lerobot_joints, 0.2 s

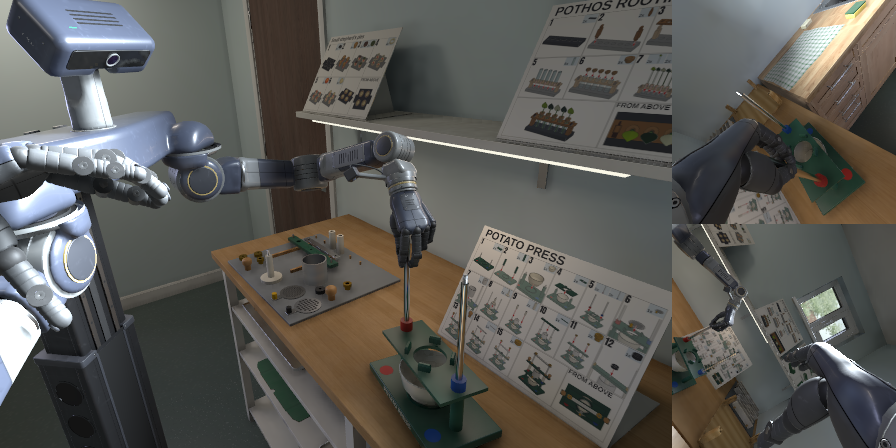R joints 81 70 -5 102 117 -102 -34, 319 -359 539, 67 23 -71, 36 73 58, 96, tips 15 -12 123, 21 106 124, 4 106 125, -13 107 122, -28 104 102. L joints 43 81 -70 78 98 -78 -36, 546 151 284, -1 0 -100, -38 93 1, 0, tips 20 -41 123, 24 -51 124, 6 -56 125, -9 -41 57, -21 -41 52. Torso joints 709. Base. Camera 569 -629 675, -19 91 -37, 98 18 -6
{"right_j1.pos": 81.0, "right_j2.pos": 69.9, "right_j3.pos": -4.9, "right_j4.pos": 102.1, "right_j5.pos": 117.4, "right_j6.pos": -102.3, "right_j7.pos": -34.3, "right_grip.pos": 100, "right_thumb_x.pos": 14.9, "right_thumb_y.pos": -12.0, "right_thumb_z.pos": 123.1, "right_index_x.pos": 21.1, "right_index_y.pos": 105.6, "right_index_z.pos": 124.2, "right_middle_x.pos": 4.0, "right_middle_y.pos": 106.3, "right_middle_z.pos": 125.3, "right_ring_x.pos": -12.5, "right_ring_y.pos": 106.7, "right_ring_z.pos": 121.6, "right_little_x.pos": -28.1, "right_little_y.pos": 104.4, "right_little_z.pos": 102.2, "left_j1.pos": 42.9, "left_j2.pos": 81.3, "left_j3.pos": -69.7, "left_j4.pos": 77.7, "left_j5.pos": 98.2, "left_j6.pos": -77.7, "left_j7.pos": -35.6, "left_grip.pos": 0, "left_thumb_x.pos": 20.0, "left_thumb_y.pos": -40.9, "left_thumb_z.pos": 123.3, "left_index_x.pos": 23.6, "left_index_y.pos": -50.8, "left_index_z.pos": 123.8, "left_middle_x.pos": 5.7, "left_middle_y.pos": -56.5, "left_middle_z.pos": 124.5, "left_ring_x.pos": -9.4, "left_ring_y.pos": -40.8, "left_ring_z.pos": 57.3, "left_little_x.pos": -21.2, "left_little_y.pos": -40.7, "left_little_z.pos": 52.1, "t1.pos": 709.2, "forward.pos": 0.0, "left.pos": 0.0, "turn_left.pos": 0.0}

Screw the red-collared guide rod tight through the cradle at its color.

{"right_j1.pos": 80.9, "right_j2.pos": 70.2, "right_j3.pos": -5.0, "right_j4.pos": 101.8, "right_j5.pos": 117.3, "right_j6.pos": -102.2, "right_j7.pos": -34.3, "right_grip.pos": 100, "right_thumb_x.pos": 14.9, "right_thumb_y.pos": -12.0, "right_thumb_z.pos": 123.1, "right_index_x.pos": 21.1, "right_index_y.pos": 105.6, "right_index_z.pos": 124.3, "right_middle_x.pos": 3.9, "right_middle_y.pos": 106.3, "right_middle_z.pos": 125.3, "right_ring_x.pos": -12.6, "right_ring_y.pos": 106.7, "right_ring_z.pos": 121.6, "right_little_x.pos": -28.1, "right_little_y.pos": 104.3, "right_little_z.pos": 102.2, "left_j1.pos": 33.9, "left_j2.pos": 83.8, "left_j3.pos": -68.8, "left_j4.pos": 60.3, "left_j5.pos": 108.6, "left_j6.pos": -92.4, "left_j7.pos": -67.2, "left_grip.pos": 0, "left_thumb_x.pos": 13.6, "left_thumb_y.pos": -58.0, "left_thumb_z.pos": 115.3, "left_index_x.pos": 21.7, "left_index_y.pos": -44.2, "left_index_z.pos": 120.8, "left_middle_x.pos": 6.0, "left_middle_y.pos": -46.7, "left_middle_z.pos": 119.5, "left_ring_x.pos": -10.4, "left_ring_y.pos": -41.8, "left_ring_z.pos": 56.3, "left_little_x.pos": -21.0, "left_little_y.pos": -40.9, "left_little_z.pos": 51.8, "t1.pos": 707.8, "forward.pos": 0.0, "left.pos": 0.1, "turn_left.pos": 0.0}
